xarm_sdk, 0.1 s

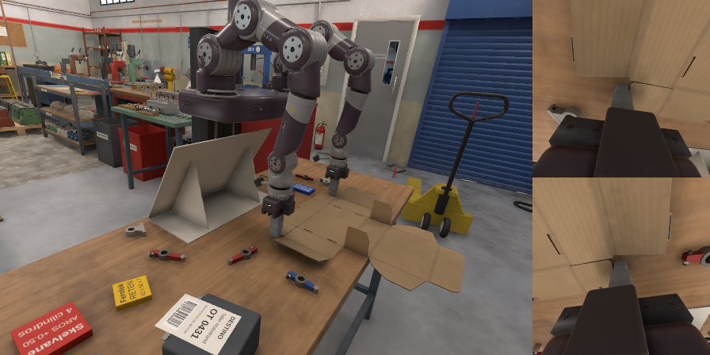R 314 -197 12, 0 0 -100, 0 -100 0, 0. L 314 207 12, 0 0 -100, 0 -100 0, 0. Base. Camera 699 -810 463, -54 76 -36, 80 60 7
right.set_servo_cartesian([313.6, -196.9, 12.0, -179.8, 0.2, -0.2])
right.set_gripper_position(0)
left.set_servo_cartesian([314.3, 206.6, 12.0, -179.8, -0.1, 0.1])
left.set_gripper_position(0)
base.move(0.0, 0.0, 0.0)

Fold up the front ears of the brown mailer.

right.set_servo_cartesian([313.2, -196.2, 10.4, -179.8, 0.4, -0.2])
right.set_gripper_position(3)
left.set_servo_cartesian([314.7, 204.5, 10.3, -179.8, -0.3, 0.0])
left.set_gripper_position(2)
base.move(0.1, 0.1, 0.0)
